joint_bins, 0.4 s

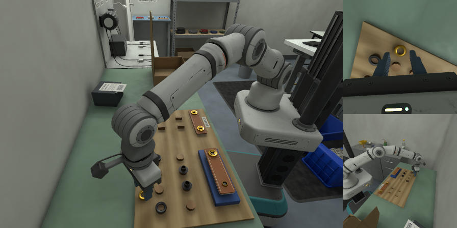R joints -52 58 52 0 70 4, 503 566 46, -1 0 -100, 74 -67 -1, 40. Torso joints 410. Camera 396 825 501, 11 -80 -60, -99 -16 3

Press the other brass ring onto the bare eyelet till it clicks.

128 129 129 128 126 128 93 128
